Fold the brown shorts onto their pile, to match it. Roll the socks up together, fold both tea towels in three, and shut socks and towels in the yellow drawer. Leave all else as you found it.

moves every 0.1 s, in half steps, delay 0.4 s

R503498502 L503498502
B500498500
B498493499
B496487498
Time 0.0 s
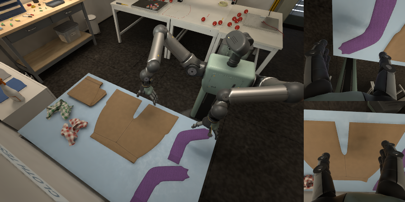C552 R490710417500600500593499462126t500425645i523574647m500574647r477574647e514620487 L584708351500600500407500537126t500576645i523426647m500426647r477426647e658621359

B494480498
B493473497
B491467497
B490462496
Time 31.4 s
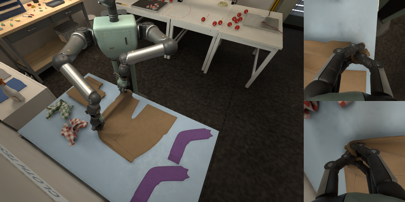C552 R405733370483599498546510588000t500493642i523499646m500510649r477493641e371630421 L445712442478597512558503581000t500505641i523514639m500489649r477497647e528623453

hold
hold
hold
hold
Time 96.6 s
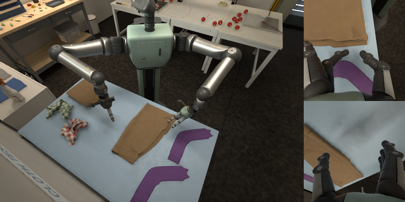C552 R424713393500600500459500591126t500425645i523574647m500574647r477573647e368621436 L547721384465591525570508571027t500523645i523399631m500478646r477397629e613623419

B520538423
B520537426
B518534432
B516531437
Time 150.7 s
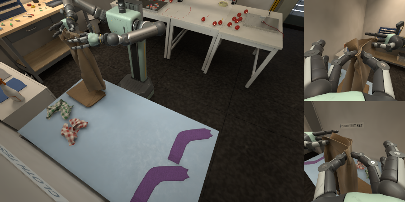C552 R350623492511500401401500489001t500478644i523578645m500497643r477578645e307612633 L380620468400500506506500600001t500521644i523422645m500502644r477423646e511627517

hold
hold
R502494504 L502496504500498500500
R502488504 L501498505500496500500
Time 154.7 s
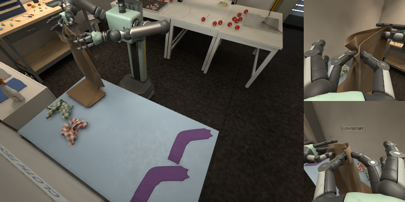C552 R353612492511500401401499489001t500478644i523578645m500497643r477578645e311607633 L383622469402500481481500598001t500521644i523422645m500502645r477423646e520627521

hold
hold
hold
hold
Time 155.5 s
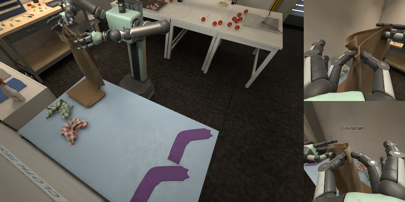C552 R353612492511500401401499489001t500478644i523578645m500497643r477578645e311607633 L383622469402500481481500598001t500521644i523422645m500502645r477423646e520627521

hold
hold
hold
hold
hold
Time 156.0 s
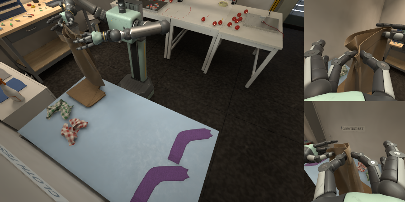C552 R353612492511500401401499489001t500478644i523578645m500497643r477578645e311607633 L383622469402500481481500598001t500521644i523422645m500502645r477423646e520627521

hold
hold
hold
R504504500 L504504498
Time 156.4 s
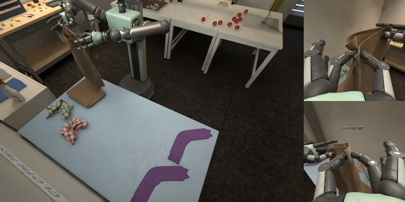C552 R353612492511500401401499489001t500478644i523578645m500497643r477578645e311607633 L383622469402500481481500598001t500521644i523422645m500502645r477423646e520627521

R510510495 L508512491
R514518488 L512520484
R514522485 L512524479500498500500
R514526485 L510526480
R510524487 L507524481
R504524489 L501524482
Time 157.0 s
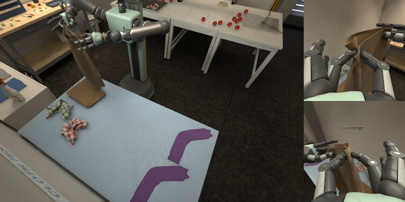C552 R355613491511500401401499489001t500478644i523578645m500497643r477578645e311607630 L384624468402500481481500598001t500521644i523422645m500502645r477423646e521629521

R500522488501500498500 L497524486
R493524489 L492526486499500497500
R490524489500502500500e501506482 L489524484499498497500
R488522488 L486522485
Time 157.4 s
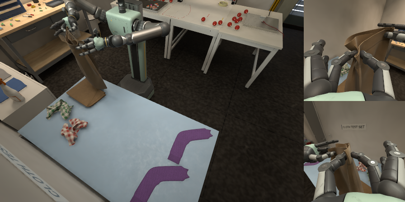C552 R358619487511500401401499489001t500478644i523578645m500497643r477578645e312608625 L386630462402500480480499598001t500521644i523422645m500502645r477423646e520631519

R487522487500502500500 L487522483
R485522486501502498500 L484524484
R482522484500504500500 L483524482501498498500
R480522483502504501500 L481522481
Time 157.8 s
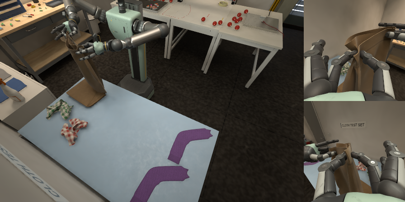C552 R356626483510501400400500490001t500478644i523578645m500497643r477578645e312609622 L383637458402501480480500598001t500521644i523422645m500502645r477423646e517632517

R480520483 L481520481
R480520483500502500500 L482522484
R480522483500504500500 L480522483498498499500
R480520483 L480520483
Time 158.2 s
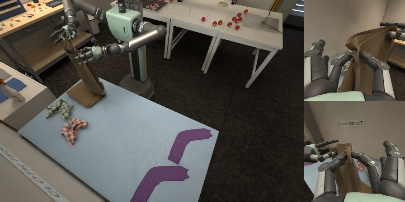C552 R352631478507502400400500493002t500478644i523578645m500497643r477578645e311612618 L379642453402502479479499598001t500521644i523422645m500502645r477423646e512634514

R478520482500502500500 L480520483501498498500
R478520482500502500500 L482520484
R480520483501502498500 L482522484
R480520483501504498500 L482522484e465506488
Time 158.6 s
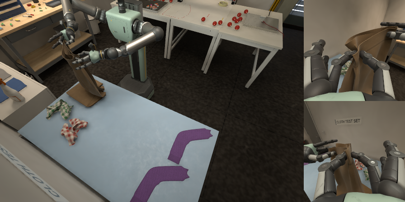C552 R348636474506502400400500494002t500478644i523578645m500497643r477578645e311615614 L376647449402502478478500598001t500521644i523422645m500502645r477423646e506635511

R482522484 L482520487498498499500e467504489
R480520486500504500500 L482520487499496497500
R482522487 L481520489501494498500
R479520488502504501500 L483516490500492500500
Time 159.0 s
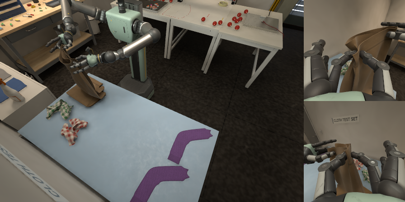C552 R343642469504504400400500496002t500478644i523578645m500497643r477578645e311618611 L371653444403503478478499597001t500521644i523422645m500502645r477423646e500637508

R479522488 L483518490500492500500
R479522488500504500500 L483518490499494497500
R478522487e505514480 L483518490499494497500
R478520487500504500500 L480518490500494500500
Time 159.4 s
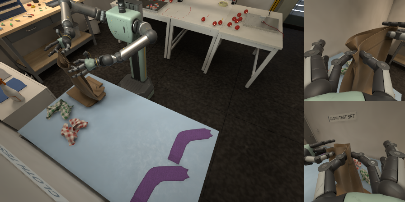C552 R339647465501504400400500499002t500478644i523578645m500497643r477578645e311621607 L367657441404504474474500596001t500521644i523422645m500502645r477423646e495638507

R481520489 L482518491500492500500
R478522489503504499500 L483516490501492498500
R478522489 L482518491501492498500
R478520489500504500500 L481518493500494500500
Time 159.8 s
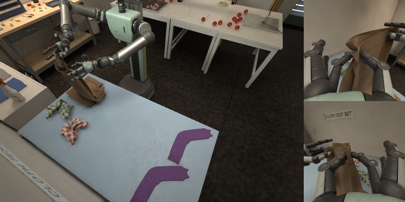C552 R334652462499505400400500501002t500478644i523578645m500497643r477578645e311623604 L363661438405506470470500595001t500521644i523422645m500502645r477423646e490640506

R478522489500504500500 L481518493498494499500
R478524489 L483518494499494497500
R480522490500502500500 L483516494501492498500
R480522490500504500500 L483516494500492500500
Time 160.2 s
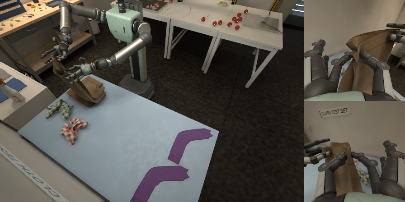C552 R329657458496506400400500504002t500478644i523578645m500497643r477578645e311626601 L359666435407506465464499593001t500520644i523422645m500502645r477423646e485642505

R480522490502506501500 L484518495500490500500
R480522490502506501500 L481518496500490500500
R479524492501506498500 L480516498500490500500
R479524492 L480518498501490498500
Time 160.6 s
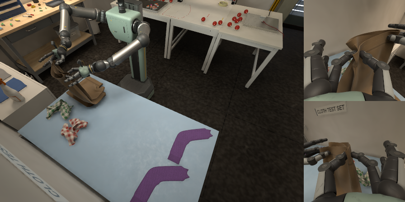C552 R325662455494507400400500506002t500478644i523578645m500497643r477578645e312630598 L355670433409507460460500592001t500520644i523422645m500502645r477423646e481644504

R479522492500504500500 L480518498501490498500
R479522492500506500500 L482516499500490500500
R479522492500506500500 L481518500500490500500
R481524493500506500500 L482518499500490500500
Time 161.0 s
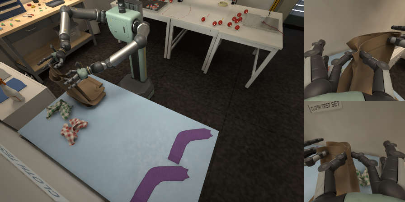C552 R320668453490508401400500510002t500478644i523578645m500497643r477578645e312634595 L351675431412508454454500589001t500520644i523422645m500502645r477423646e476646504

R479524492500506500500m500482489 L479518499500492500500
R478526494500506500500 L482518499500490500500
R480522495500504500500 L483518501500490500500
R485516498500504500500 L487512502500492500500
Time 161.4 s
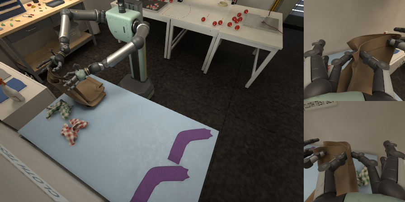C552 R315674450486508401401500514002t500478644i523578645m500497643r477578645e313637593 L347679430415508448447500585001t500520644i523422645m500502645r477423646e470648503

R489510498 L489506503
R496504500500502500500 L496502502498498499500
hold
hold
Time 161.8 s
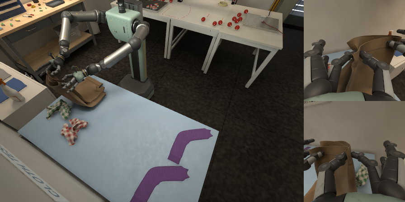C552 R310679448483509402401500517002t500478644i523578645m500497643r477578645e313641590 L342684429419509442442500581001t500520644i523422645m500502645r477423646e465651504

hold
hold
hold
hold
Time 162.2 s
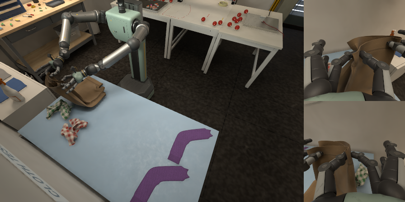C552 R309681448482509402402500518002t500478644i523578645m500497643r477578645e313642590 L341685429420509441441500580001t500520644i523422645m500502645r477423646e464651504

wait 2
R503506507502506501500 L502506508503492499500
R507514511503510499500 L503514514503484499500
R512522514503516499500 L502522520503478499500
R510528518503522499500 L505530522504472498500
R512532519503522499500 L506534525502470497500
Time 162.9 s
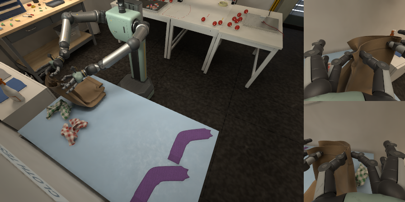C552 R309681448480509402402500520002t500478644i523578645m500497643r477578645e314642590 L342685429421509439439500579001t500520644i523422645m500502645r477423646e464651504

R512530519503522499500 L506530525502468497500
R514530520503524499500 L506530525504468498500
R515530521503522499500 L506528525503470499500
R514528523502516501500 L509528524501480498500
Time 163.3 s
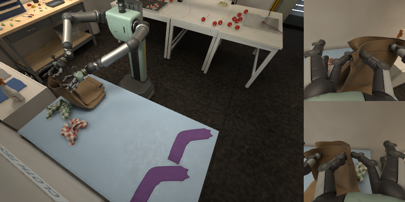C552 R311688451467512406406500533002t500478644i523578645m500497644r477578645e315643588 L343692433434512425425499566001t500520644i523422645m500502645r477423646e461652504

R512528523 L512526523500490500500
R513526524 L513526524
R513526524497502501500 L513526524497498501500
R514528527 L513526524
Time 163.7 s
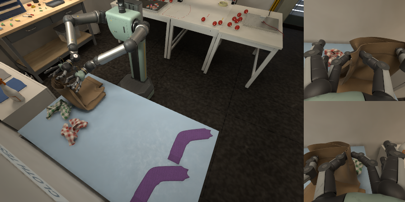C552 R314695456453513413412500547002t500478644i523578645m500498644r477578645e317647585 L344699438451514414413500550001t500520644i523422645m500502645r477423646e455657505

R514528527 L512526526
R512524526 L513526524
R514524527499500502500 L513524524499500502500
R514524527 L515524525497500501500
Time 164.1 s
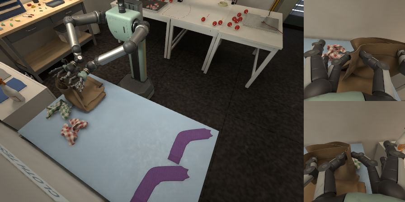C552 R316700460452512413412500548002t500478644i523578645m500498644r477578645e316649585 L347704442452513413412500548001t500520644i523422645m500502645r477423646e455658505

R514524527497500501500 L514524527497500501500
R515524530497500501500 L512522526
R515524530 L513522524499500502500
R516522528497500501500 L514524527
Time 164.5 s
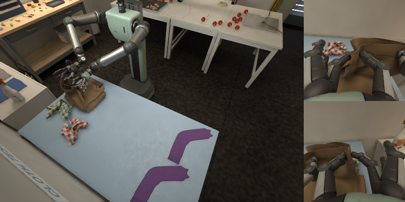C552 R319707466452512413412499548002t500478644i523578645m500498644r477578645e315650586 L349710447452512413412500548001t500520644i523422645m500502645r477423646e456659505

R516522528 L514522527497500501500
R515524530499500502500 L515522525
R515524530499500502500 L515520525
R516522528 L515520525499500502500
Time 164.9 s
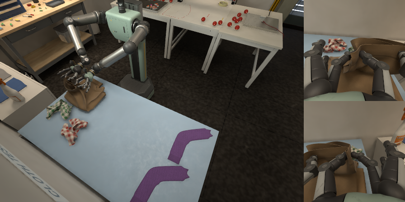C552 R322713472452510413412500548002t500478644i523578645m500498644r477578645e316650585 L352716453452511413412499548001t500520644i523422645m500502645r477423646e455659505

R516522528497500501500 L514520527
R515522530 L514520527497500501500
R517522529 L514518527
R515522530 L514518527
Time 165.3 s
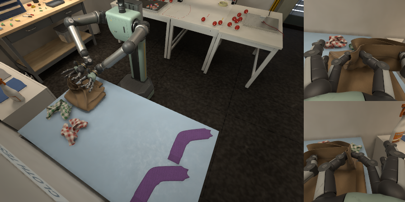C552 R325718477452509413412500548002t500478644i523578645m500498644r477578645e318650583 L355721458452510413412500548001t500520644i523422645m500502645r477423646e453659506

R516522531499500502500 L514520527
R517522529t500514495 L515520525499498502500
R517522529e527500479 L515518525
R516520531e525500478 L514516527497500501500
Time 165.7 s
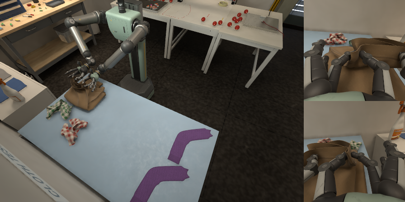C552 R328723483452508413412500548002t500478644i523578645m500498644r477578645e320650581 L358725464452508413412500548001t500520644i523422645m500502645r477423646e450658507

R517516529497500501500 L516516528
R516518531 L515516530
R516520531499502502500 L515518530
R516520531 L514516527499500502500
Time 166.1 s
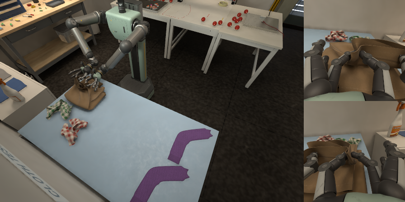C552 R332729490452507412412500548002t500478644i523578645m500498644r477578645e325649577 L361730470452507413412500548001t500520644i523422645m500502645r477423646e447659508

R516520531 L514516527
R513514524m500481488 L513512522
R510510518497500501500t500514495 L510508515
R505504510 L505502508
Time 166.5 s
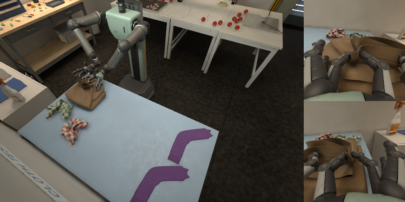C552 R335733497452506413412500548002t500478644i523578645m500498644r477578645e326653576 L364734476452506413412500548001t500520644i523422645m500502645r477423646e443659509

R502500504500500500500
R501498503
hold
R501498503
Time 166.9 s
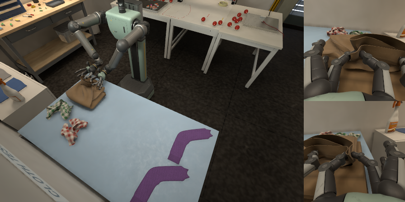C552 R337736500452505412412500548002t500478644i523578645m500498644r477578645e327655575 L366736479452506413412499548001t500520644i523422645m500502645r477423646e441659510

hold
hold
hold
hold
